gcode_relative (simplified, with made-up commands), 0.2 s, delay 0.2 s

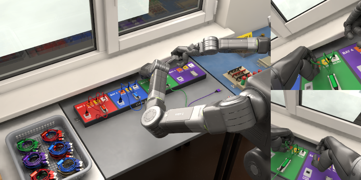R 638 -7 86, 13 40 -91, 99 0 14, 6, tips 17 32 106, 18 62 108, 6 44 74, -10 41 66, -21 39 59. L 650 122 37, 13 -23 -96, -99 -9 -11, 0, tips 18 -38 107, 19 -54 108, 7 -46 62, -10 -44 56, -22 -42 50. Base. Camera -456 890 1160, 64 -39 -67, -52 -86 0

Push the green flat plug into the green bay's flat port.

T1 G91 G1 X0.0 Y0.0 Z0.0 A0.0 B0.0 C0.0 S5.2
